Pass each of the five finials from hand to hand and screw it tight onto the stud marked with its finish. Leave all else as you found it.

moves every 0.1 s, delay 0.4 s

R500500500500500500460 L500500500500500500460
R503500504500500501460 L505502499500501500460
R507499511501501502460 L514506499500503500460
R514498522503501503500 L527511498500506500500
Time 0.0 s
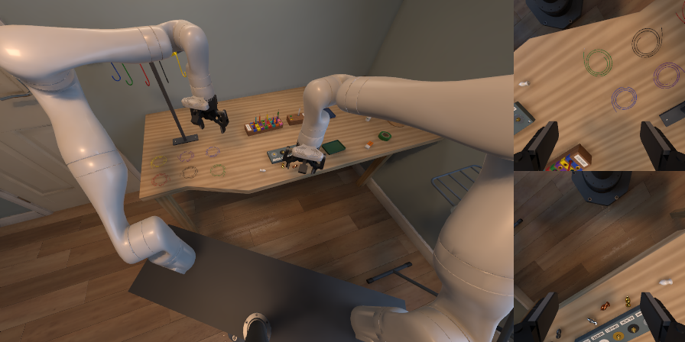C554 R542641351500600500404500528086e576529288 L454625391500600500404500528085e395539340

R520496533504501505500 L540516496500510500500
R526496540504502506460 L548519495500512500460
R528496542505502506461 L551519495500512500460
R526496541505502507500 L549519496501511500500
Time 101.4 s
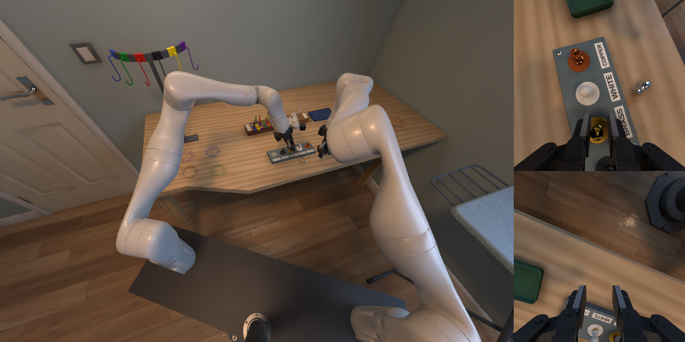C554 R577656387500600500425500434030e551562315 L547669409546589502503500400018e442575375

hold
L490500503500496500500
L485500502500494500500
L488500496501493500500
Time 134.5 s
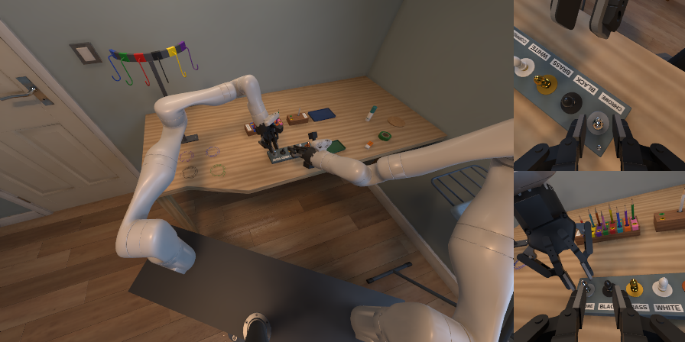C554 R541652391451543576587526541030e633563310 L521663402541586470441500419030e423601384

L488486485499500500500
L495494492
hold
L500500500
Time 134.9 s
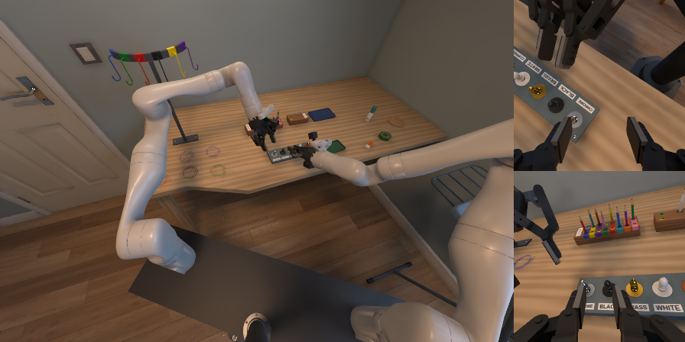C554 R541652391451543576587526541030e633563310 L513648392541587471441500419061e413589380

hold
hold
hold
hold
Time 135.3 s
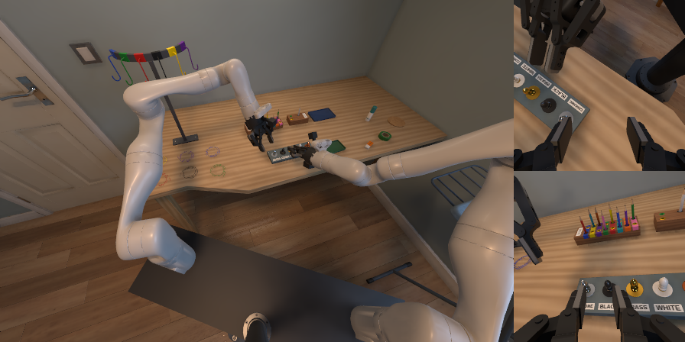C554 R541652391451543576587526541030e633563310 L511645389541586470441500419061e409586378

hold
hold
hold
hold
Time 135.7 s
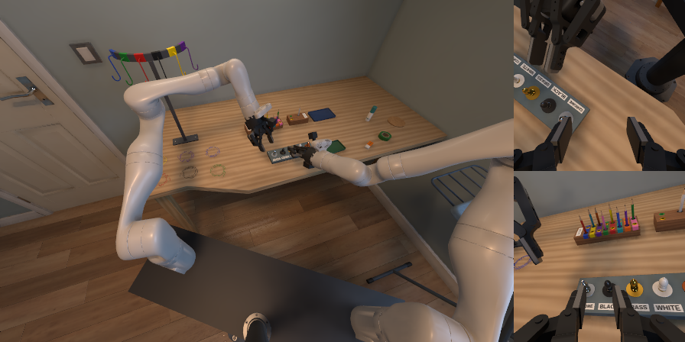C554 R541652391451543576587526541030e633563310 L511645389541586470441500419061e409586378

hold
hold
hold
hold
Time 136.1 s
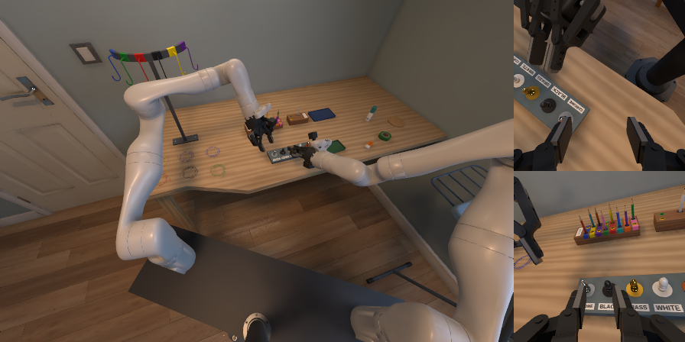C554 R541652391451543576587526541030e633563310 L511645389541586470441500419061e409587378

done
